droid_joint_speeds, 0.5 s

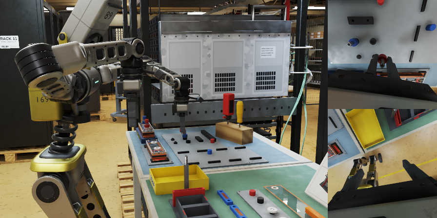R joints -8 105 32 135 -63 96 -129, 272 -296 230, 0 0 -100, 0 -100 0, 110. L joints 102 41 -112 99 -84 74 51, 459 184 78, 1 0 -100, -7 -100 0, 24. Torso joints 432. Base. Camera 339 -1243 424, 3 98 -17, 100 -3 -2

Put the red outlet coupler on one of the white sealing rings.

[0.00, 0.01, 0.01, 0.00, 0.01, 0.00, 0.00, 0.00, 0.10, -0.45, -0.01, 0.47, -0.01, -0.12, 2.49, 0.87, -0.003, 0.000, 0.000, 0.000]
